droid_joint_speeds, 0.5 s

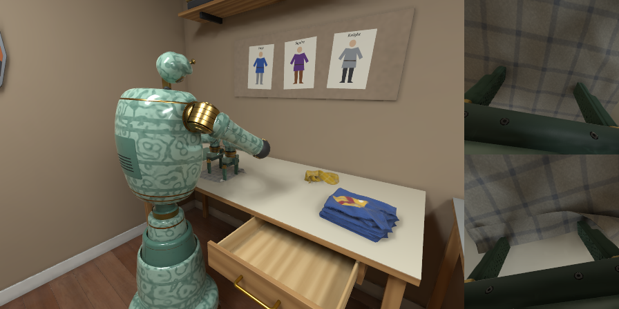R joints 65 22 -84 98 93 -107 15, 416 -59 817, 0 0 -100, 100 8 0, 100. L joints 51 22 -65 98 91 -123 21, 427 84 818, -1 0 -100, -100 -8 1, 100. Torso joints 330. Base. Camera -505 -886 1320, 72 63 -29, 66 -75 -1

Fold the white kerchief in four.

[-0.02, 0.05, 0.01, 0.02, -0.02, 0.02, -0.04, 0.10, -0.01, 0.00, 0.00, -0.01, -0.02, 0.02, -0.02, 0.09, 0.000, 0.000, 0.000, 0.000]
